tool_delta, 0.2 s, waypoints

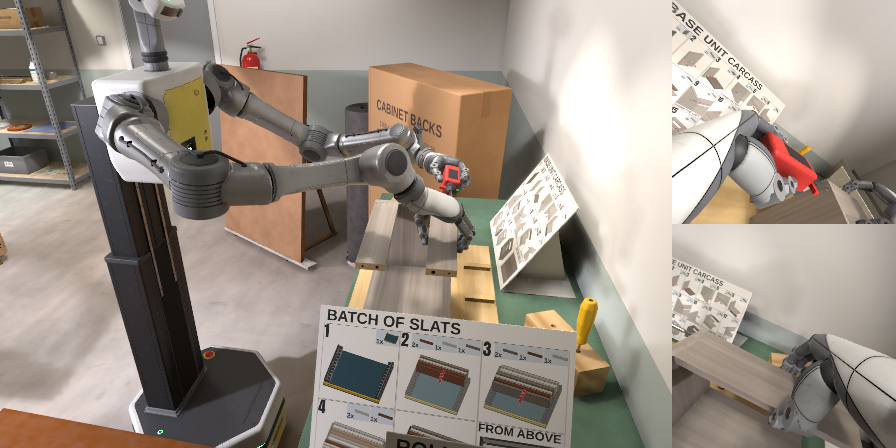R 214 504 904, 10 97 23, 97 -5 -22, 53, tips 13 17 134, 25 86 135, 7 86 135, -11 87 131. L 297 494 1221, -18 12 -98, -98 -11 16, 35, tips 15 -27 133, 26 -80 136, 6 -78 136, -12 -67 130. Base. Camera 1509, -1 45 89, 100 3 0

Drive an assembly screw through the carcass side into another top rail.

R501499501500501499485t504554477i498467492m499482495r501492499 L503502500498499486485t506452476i496536488m500521492r500503499 B500500500
